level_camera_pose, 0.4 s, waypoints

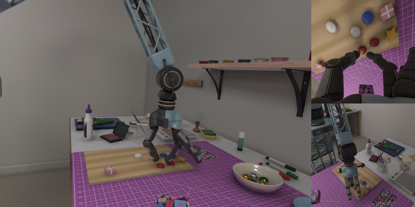R 44 291 667, -1 100 0, 100 1 -4, 19, tips 0 -22 176, 30 124 157, 0 20 178, -30 125 157. Camera 344, 1 15 99, 100 -7 0
R511573417499600500600501496019t500500500i500500500m500500500r500500500

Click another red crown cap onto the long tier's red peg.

R511573416500600500600500497016t500502500m500498500r500499501
